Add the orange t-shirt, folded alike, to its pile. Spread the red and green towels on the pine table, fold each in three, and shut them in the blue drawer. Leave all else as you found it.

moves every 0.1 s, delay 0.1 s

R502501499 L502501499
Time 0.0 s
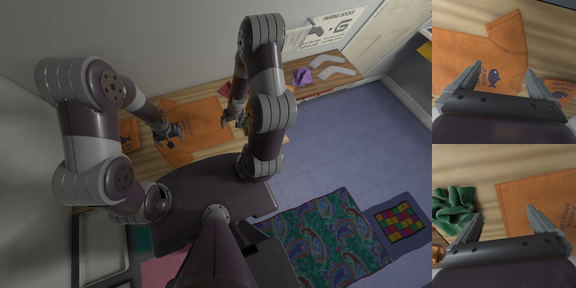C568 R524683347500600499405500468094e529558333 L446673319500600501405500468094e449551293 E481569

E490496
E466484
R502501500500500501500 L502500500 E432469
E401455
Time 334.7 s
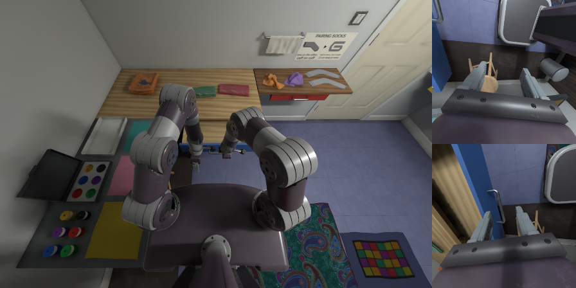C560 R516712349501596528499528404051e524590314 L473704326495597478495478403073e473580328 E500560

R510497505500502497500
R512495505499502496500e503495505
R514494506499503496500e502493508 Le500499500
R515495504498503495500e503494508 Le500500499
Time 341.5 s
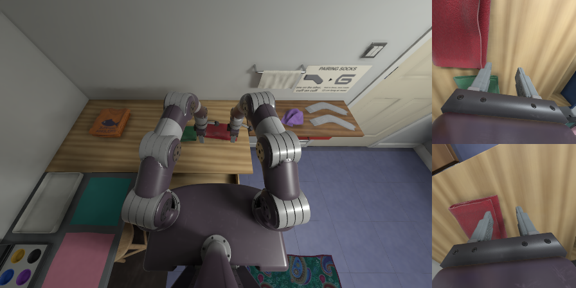C560 R529704373500600498484498401051e536592333 L480704375499600494485494401053e470594335 E500560

R502507511 L503508526503501499497
R501505507501500500500 L502506518503501499500
R500504505 L502504511
L501502505502500500500
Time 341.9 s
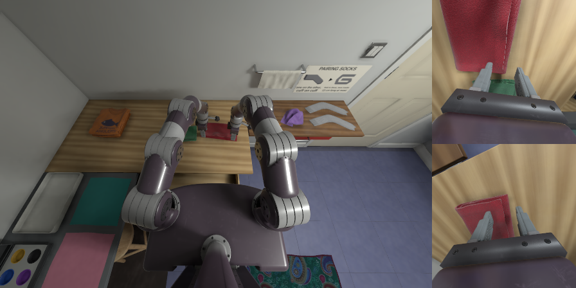C560 R529708379500600499484499401051e536597334 L481707387500600498484498401050e470604337 E500560

hold
L500501499
hold
hold
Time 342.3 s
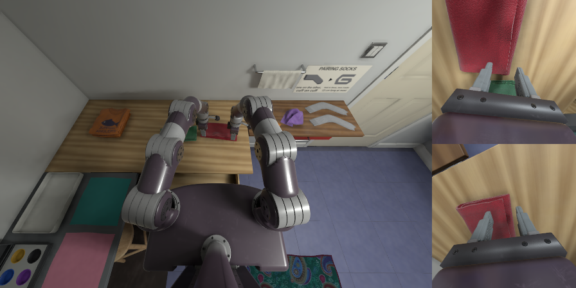C560 R529708380500600500484500401051e536598335 L482708389500600500484500401050e470605337 E500560

hold
hold
L499500499
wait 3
R500507499503500500500 L499507500502500499500
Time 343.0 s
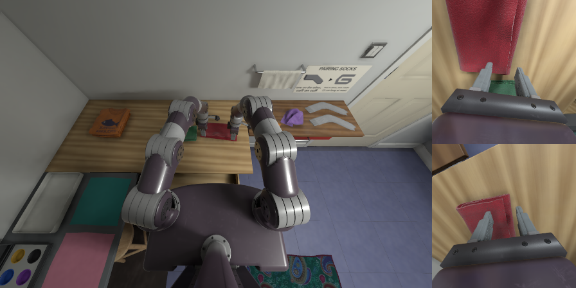C560 R529708379500600500484500401051e536598335 L481708389500600500484500401050e470605337 E500560

R500514500505500499500 L499514501505500499500
R500515501506500499500 L499515500506500499500
R501512501506500499500 L500512500506500499500
R500510500 L500510500
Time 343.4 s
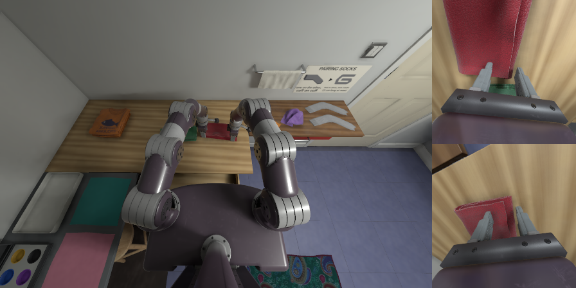C560 R529713380501600507484507402051e536600335 L481713389501600506484507402050e470606337 E500560

R500508500 L500508500502500500500
R500507500501500500500 L500507499
R500506499 L500507498
R500506498501500500500 L500506498501500500500
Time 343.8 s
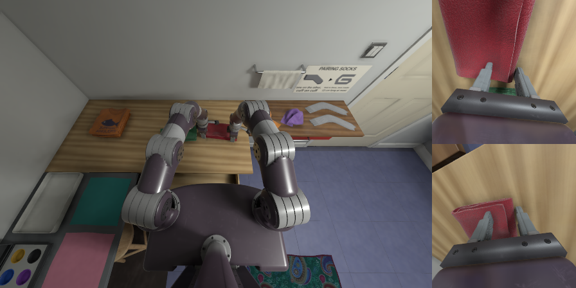C560 R529716380501600509484509402051e535603335 L481716390502600509484509402050e470608337 E500560

R500505499 L500505499
hold
R500503499500500500500
hold
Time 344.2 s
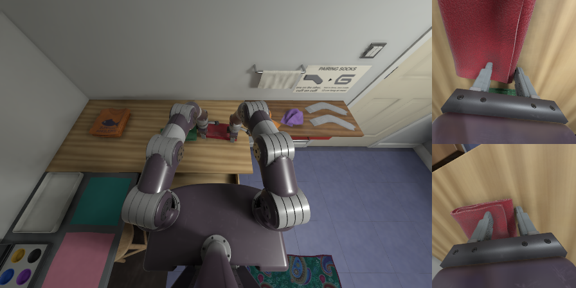C560 R529717381501599510484510402051e535604335 L481716390502599511484511402049e470609338 E500560

hold
R500503500500500500495 L500503499500500500495
R501503501501500500488 L500503501501500499490
R501503501 L500504501
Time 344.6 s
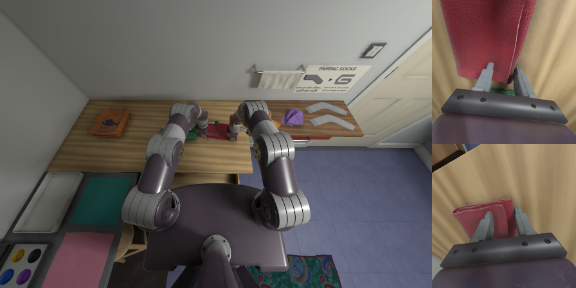C560 R529717382501599512484512402040e535604335 L481716391502599512484512402040e470609338 E500560

R501502501501500499493 L500503501501500500492
R501503502 L500504502
R501503502501500500493 L500504501501500500494
R501502502501500500500 L500503501
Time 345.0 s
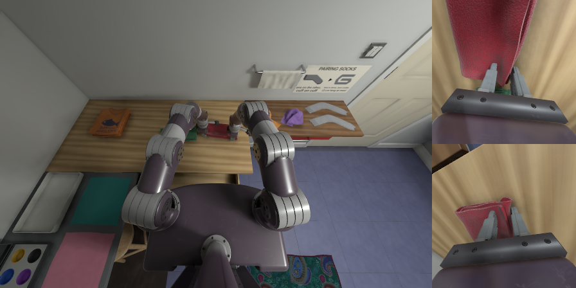C560 R530717383502599514484514402027e535604335 L482716392502599514484514402027e470609338 E500560

R501503502501500500493 L500503501501500500493
R501503503501500500500 L500503502
R501502502501500499493 L500503501501500500492
R501502502501500499500 L500503502
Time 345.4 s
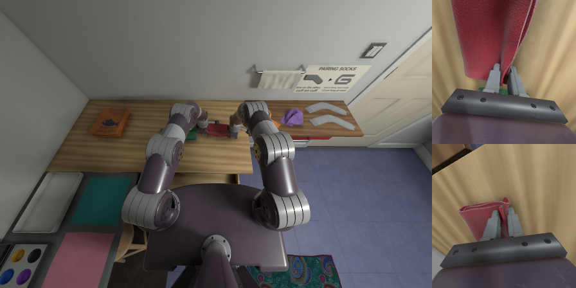C560 R530717384502599516484516403016e535604335 L482716393503599516484516403017e470609338 E500560

R501503502501500500500 L500503502501500500500
R501503502
hold
hold
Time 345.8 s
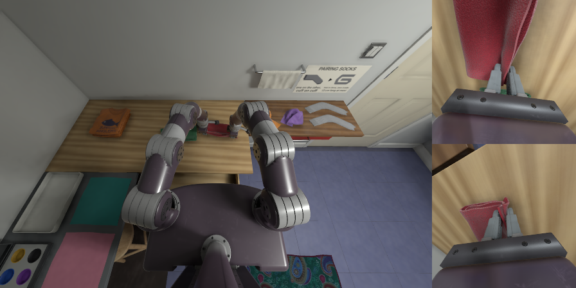C560 R530717385502599517484517403016e535604335 L482716394503598518484518403017e470609338 E500560

R501503500500500500492 L499503500500500500490
R501503500500500500492
R501503499500500500493
R501503499500500499494 L500503499499500500493
R501504499500500499494 L500503499499500500493
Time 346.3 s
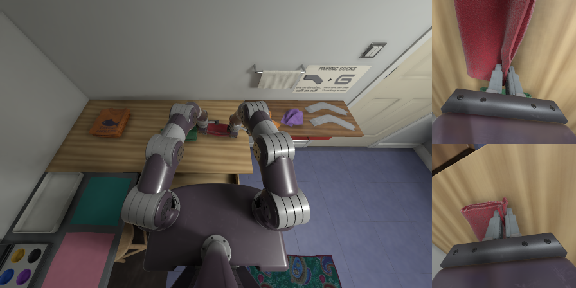C560 R530717385502598517484518403012e536604335 L482716394503598518484518403014e470609338 E500560

L499504499500500500493
hold
hold
hold
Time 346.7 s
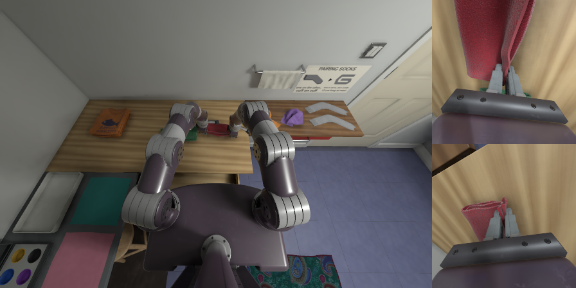C560 R530717385503598518484518403012e535604335 L482716394503598518484518403013e470609338 E500560

hold
R500498501 L499498500
R500492502 L499492501
R500489503499500500495 L499488502
R500486502500500500495 L498486501
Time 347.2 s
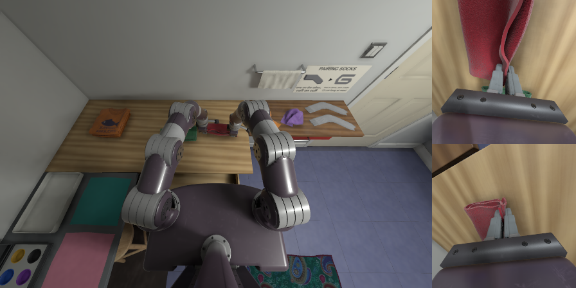C560 R530714385503598517484518403009e535602334 L482714394503598517484518403012e470607337 E500560

R500483501 L498484499500499500500
R499482501500499500500 L498482498500498500500
R499482501 L498482497
R499481501500498500500 L498481498500499500500
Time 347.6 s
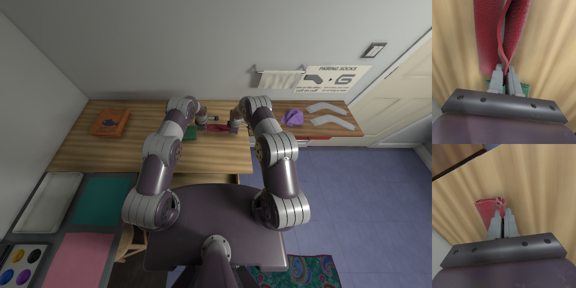C560 R530706386502598517485517403009e535596334 L481706394503598517485518403012e469601337 E500560

R499481500500498500500 L498482498500498500500
R498482499500498500500 L498482497500498501500
R498483499500497499500 L498482496500497501500
R498484498500496499500 L497484494500496500500
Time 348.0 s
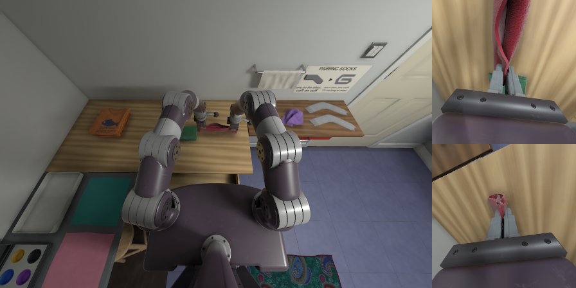C560 R529698387502598517488517402009e536590332 L480698393502598517488517402012e469593335 E500560

R497484497500496500500 L496485492500496500500
R496484497500496500500 L496484491500496500500
R496485495500496500500 L495484490500496500500
R496486495500496500500 L495486488500496500500
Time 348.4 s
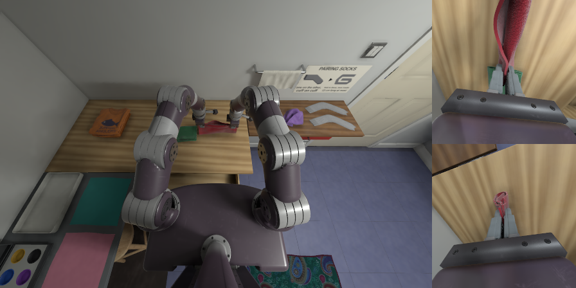C560 R527691386501599517494517402009e535584330 L479690390501598518493518402012e468585332 E500560

R495486494500496500500 L495487486500496500500
R495487494500496500500 L495487487500496500500
R497492495 L496492492499497500500
hold
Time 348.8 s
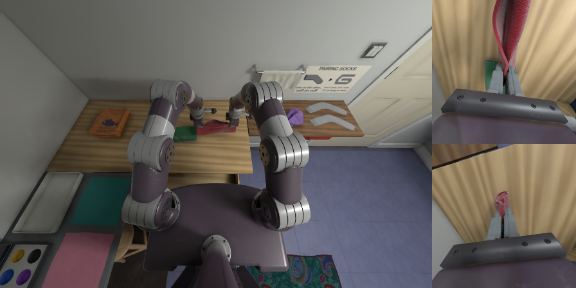C560 R525685384500599517499517402009e535578327 L477684385501598518499518402012e467577329 E500560

hold
hold
L500500499
hold
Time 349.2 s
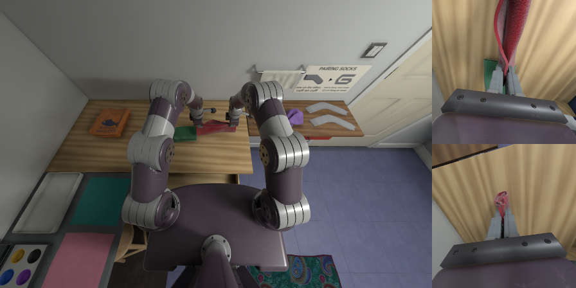C560 R525685384500599517499517401009e535577327 L477684385501599517499517401012e467577329 E500560

L500500498
L500500498
hold
hold
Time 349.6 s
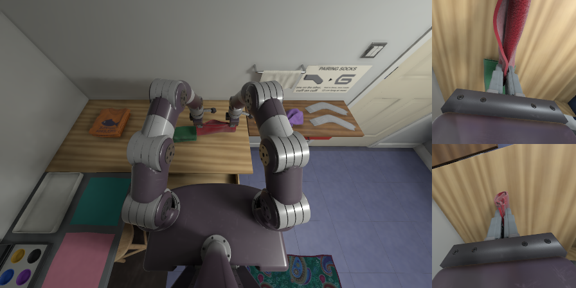C560 R525685384500599517499517401009e535577327 L477684385501599517499517401012e467576329 E500560

hold
hold
hold
hold
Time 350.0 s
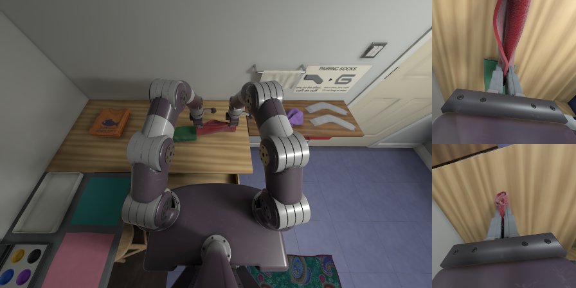C560 R525685384500599517499517401009e535577327 L477684385501599517499517401012e467576328 E500560

hold
hold
hold
hold
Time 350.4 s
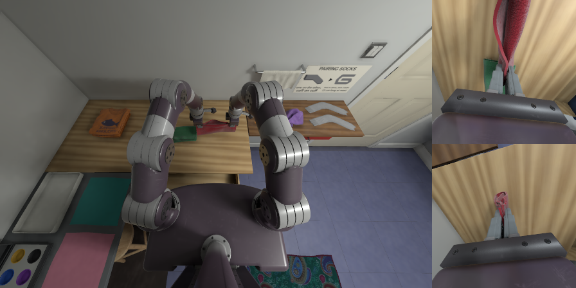C560 R525685384500599517499517401009e535577327 L477684385501599517499517401012e467576328 E500560

hold
B497501500
B489504500
B478509499
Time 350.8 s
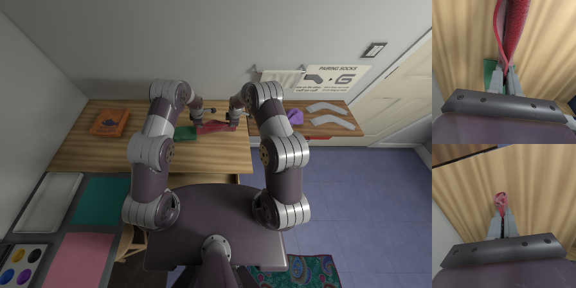C560 R525685383500599517499517401009e535577326 L476684384500599517499517401012e467576328 E500560

R499499496501499499500 B468513499
B460516499
B453519499
B448521499
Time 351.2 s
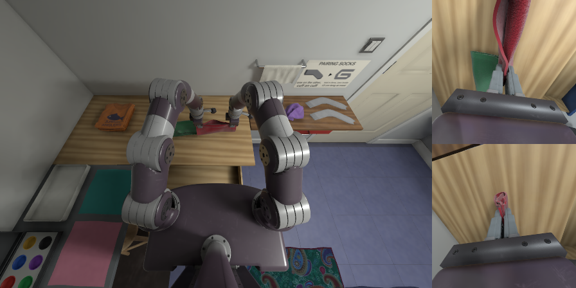C560 R525685383500599517500517401009e535577329 L477684384500599517499517401012e468576331 E500560

B443523498
B440524498
B439524498
B440524499
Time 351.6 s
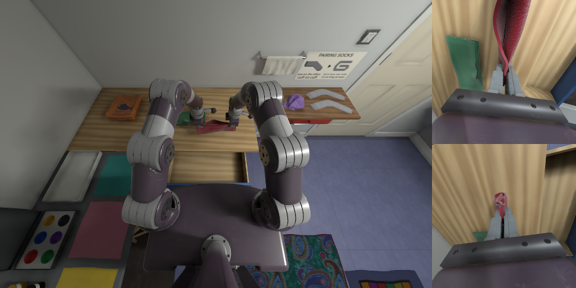C560 R525685384500598517500517402009e536577330 L477684385501599517499517401012e468576332 E500560

B442523499
B446522498
B453519498
B460516499
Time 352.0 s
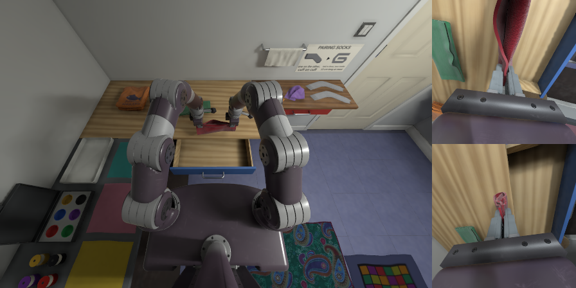C560 R525684384500598517500517402009e536578330 L477684385501599517499517401012e468577332 E500560

B468513500
B477509499
B487505499
hold
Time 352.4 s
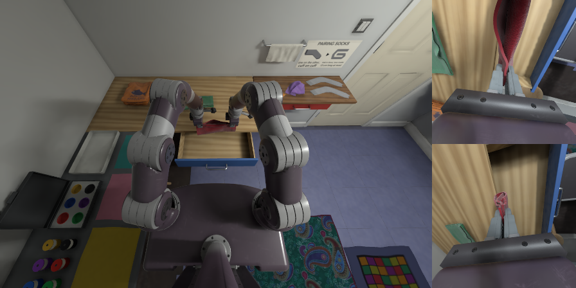C560 R526684385501598517500517402009e535578329 L477684386501598517499517402012e468577331 E500560

hold
hold
hold
hold
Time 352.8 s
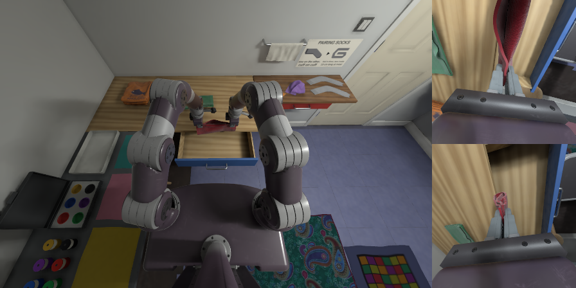C560 R525685384500599517500517401009e534578326 L477684385500599517499517401012e467577328 E500560

hold
R500500499
hold
hold
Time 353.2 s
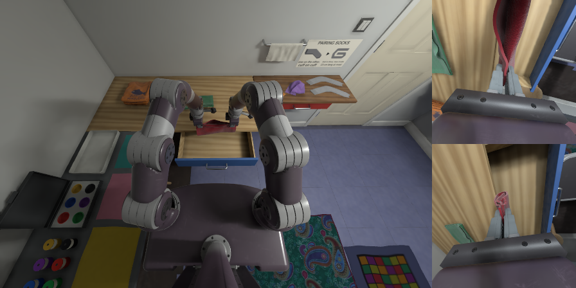C560 R525685384500598517500517402009e535577327 L477684385501599517499517401012e467576329 E500560

hold
hold
hold
hold
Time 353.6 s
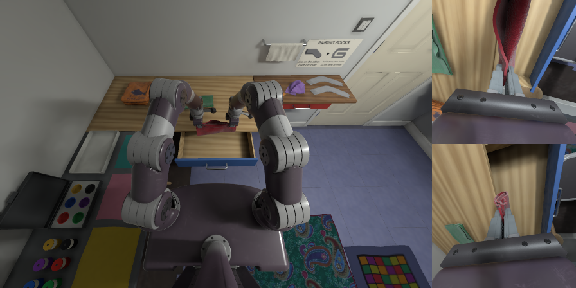C560 R525685384500599517500517401009e534577327 L477684385501599517499517401012e467576329 E500560

hold
hold
hold
hold
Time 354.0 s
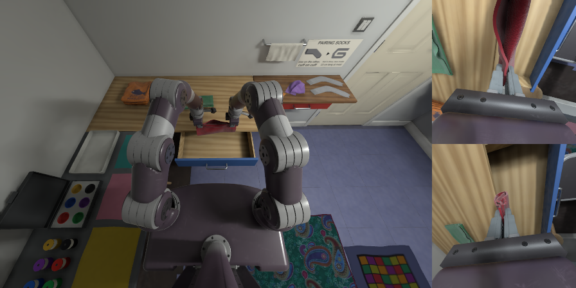C560 R525685384500599517500517401009e535577327 L477684385501599517499517401012e467576328 E500560

R500511500 L500511500
R500522501 L500522501
R500527503 L500527503
R501528503 L500528503
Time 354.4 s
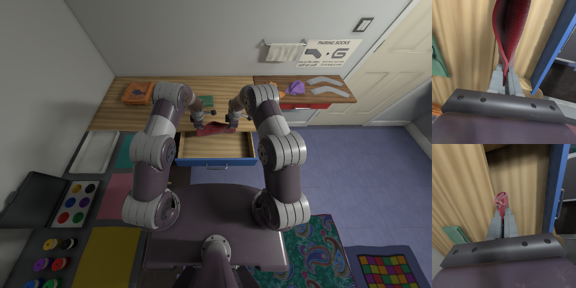C560 R525691384500599517500517401009e534581329 L477690386500599517499517401012e467580330 E500560

R501529502 L500530502
R500530502 L500531502
R500534503 L499534502
R500538503 L499537503
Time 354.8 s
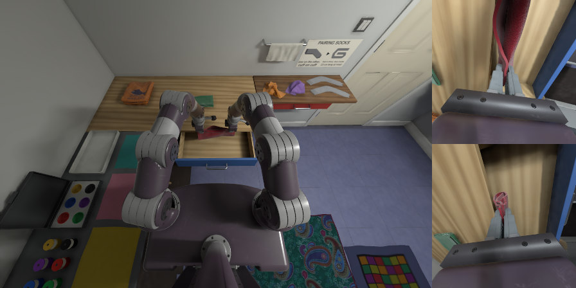C560 R525704386500599517500517401009e534592332 L477704387500599517499517401012e468591334 E500560

R500537503 L500536503
R500534502 L500534502
R500527499 L500527500
R500520498 L500521498
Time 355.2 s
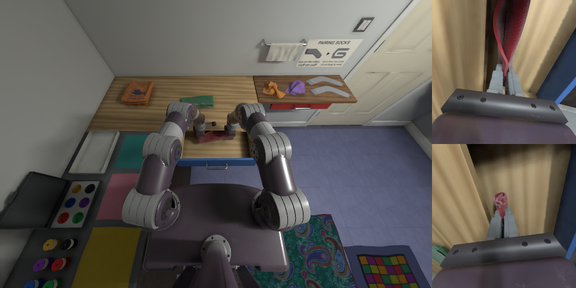C560 R525720387500599517500517401009e533607335 L477719388500599516499516401012e468606337 E500560

R500517497 L500517496
R500517495500500500500 L500517494
R500519492 L500519492499500500500
R500521490499500500500 L500521490
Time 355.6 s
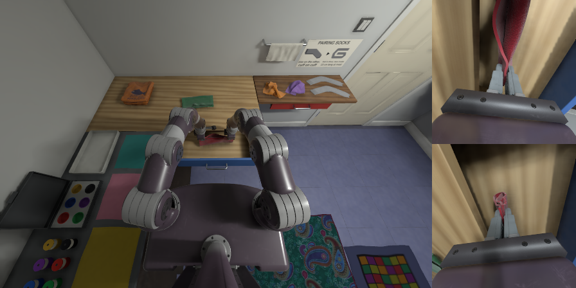C560 R525727386500599517499517401009e533614335 L477727386500599517499517401012e468613337 E500560

R500522487498500500500 L499522487498500500500
R500521485498500500500 L499521485498500500500
R500520483497500500500 L500519484498500500500
R500517483497500500500 L500517483497500500500
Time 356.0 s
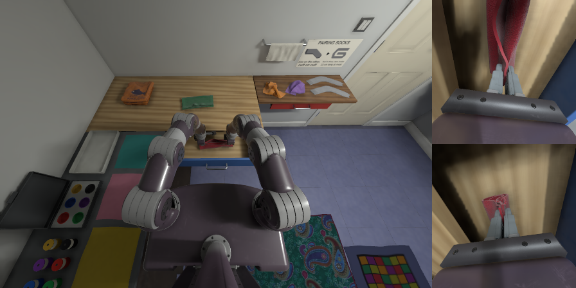C560 R525737380500599514499514401009e533621335 L477736381500599514499514401012e469620336 E500560

R500515483497499500500 L500514482496500500500
R500512483497499500500 L500513482496500500500
R500510484497500500500 L500510484497499500500
R500508485497500500500 L500508486498499500500
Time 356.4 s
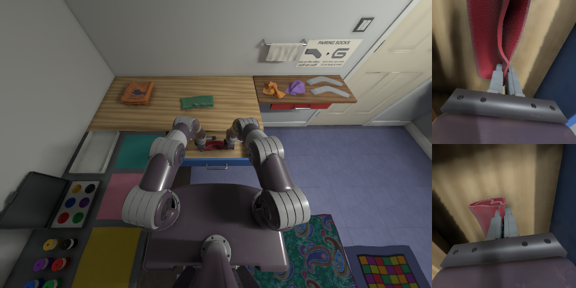C560 R525743373500600509499509400009e532625334 L477742374500600508499508400012e469625336 E500560

R500506487497500500500 L500506488498500500500
R500504489497500500500 L500504489497500500500
L500503492
R500501498
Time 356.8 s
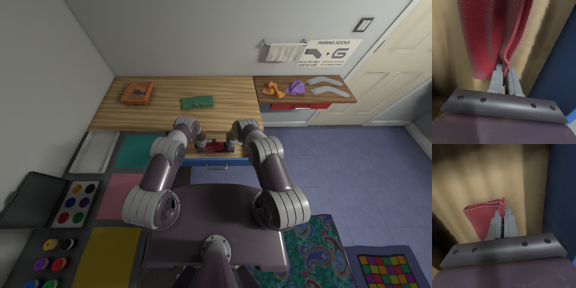C560 R525745368500600505499505400009e532626333 L477744369500600506499506400012e469625335 E500560

hold
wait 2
R500503497499500500500 L500503497499500500500
R500504494498500500510 L500504495498500500510
R500503494499500500506 L500503495498500500503
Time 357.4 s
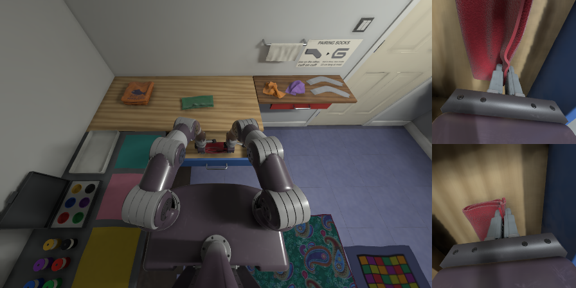C560 R525745368500600505499505400009e532626333 L477745369500600505499505400012e470626335 E500560

R500501497500500500511 L500501496499500500510
R500498498 L499500497
R500497498500500500514 L500498497500500500522
R500496498 L500496498
